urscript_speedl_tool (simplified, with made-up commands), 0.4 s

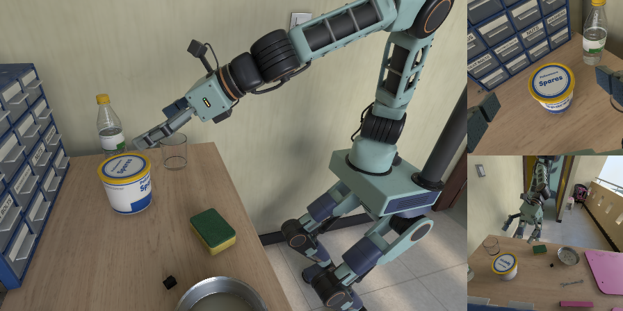R -159 246 490, -83 55 11, 14 0 99, 138. Camera 1343, 2 53 85, 100 -4 0

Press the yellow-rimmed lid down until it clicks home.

halt
